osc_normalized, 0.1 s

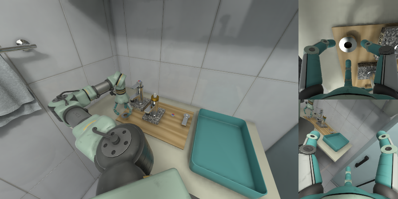R 301 -285 405, 34 94 -7, 94 -33 7, 142, tips 0 -82 147, 71 41 147, -71 41 147. L 56 688 71, 1 0 -100, 32 95 1, 72, tips 0 44 146, 38 -22 146, -38 -22 147. Base. Head 72 35. Camera 41 92 576, 25 77 -58, 95 -31 1

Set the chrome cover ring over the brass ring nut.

[0.000, 0.000, 0.000, 0.000, 0.000, 0.000, -1.00, 0.000, 0.000, 0.000, 0.000, 0.000, 0.000, 0.000, 0.000, 0.000, -0.002, -0.006, -0.043, 0.000, 0.000, 0.000, -0.01, 0.000, 0.000, 0.000, 0.000, 0.000, 0.000, 0.000, 0.000, 0.000, 0.000, 0.000, 0.000, 0.000, 0.000]
